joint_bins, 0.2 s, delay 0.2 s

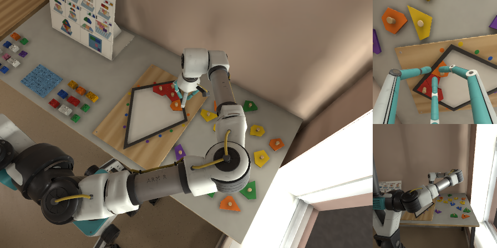R joints 116 47 -111 93 -74 74 75, 590 -153 70, 0 16 -99, -84 54 9, 22, tips 0 -17 199, 15 9 199, -15 8 200. Torso joints 203. Base. Camera 207 -473 941, 31 25 -92, 60 -80 -1

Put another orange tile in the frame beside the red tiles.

125 123 129 104 126 139 41 31 128 128 128 128 128 128 128 128 128 128 128 128 128
